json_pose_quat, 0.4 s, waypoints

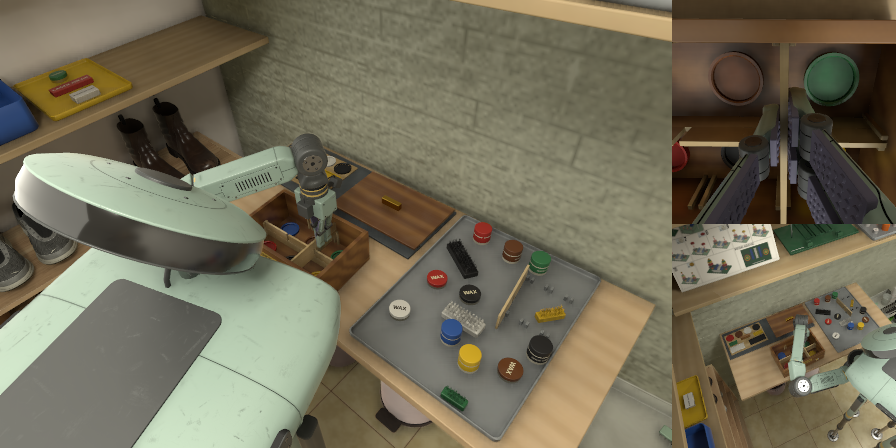R 586 70 79, 0 1 -100, -27 -96 -1, 4. Base. Camera -90 -350 864, 64 35 -69, 41 -91 -8
{"arm": {"position": [0.586, 0.070, 0.079], "rotation": [0.003, -0.991, 0.137, 0.001], "gripper": 0.004}, "base": [0.000, 0.000, 0.000]}

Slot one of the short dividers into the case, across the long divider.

{"arm": {"position": [0.586, 0.070, 0.051], "rotation": [0.003, -0.991, 0.136, 0.000], "gripper": 0.000}}
